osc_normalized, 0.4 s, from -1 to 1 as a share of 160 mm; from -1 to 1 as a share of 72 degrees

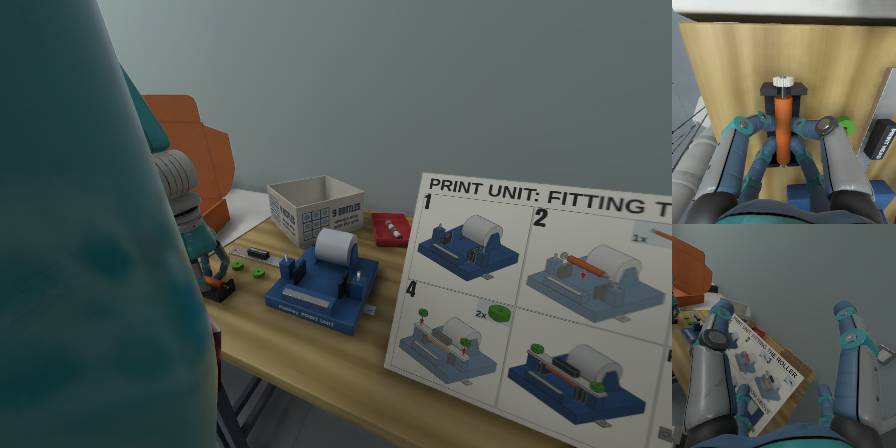R 430 -166 422, 40 91 -7, 85 -40 -36, 126, tips 0 -73 123, 72 0 123, 0 72 123, -72 0 123. L 125 509 29, 5 3 -100, 22 97 4, 19, tips 0 15 122, 17 0 122, 0 -17 122, -16 0 122. Base. Head 54 27. Camera 129 74 334, 52 72 -46, 81 -59 0

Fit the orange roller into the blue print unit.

[0.000, 0.000, 0.000, 0.000, 0.000, 0.000, -1.00, 0.000, 0.000, 0.000, 0.000, 0.000, 0.000, 0.000, 0.000, 0.000, 0.000, 0.000, 0.000, 0.016, -0.014, 0.234, 0.000, 0.000, 0.000, 0.93, 0.000, 0.051, 0.052, 0.057, 0.000, 0.077, 0.000, -0.057, 0.083, -0.056, 0.000, 0.069, 0.000, 0.000, 0.000, 0.000, 0.000]
